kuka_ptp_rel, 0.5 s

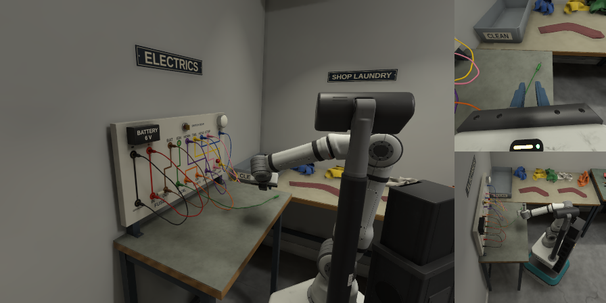R joints -38 -15 129 -56 67 103, 416 62 104, 59 -51 -63, -66 -75 0, 20. Torso joints 231. Base. Camera -420 597 492, 90 -37 -23, -38 -93 0

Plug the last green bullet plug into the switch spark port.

PTP_REL {A1 7.94, A2 3.90, A3 -1.25, A4 -0.89, A5 -1.18, A6 3.19}
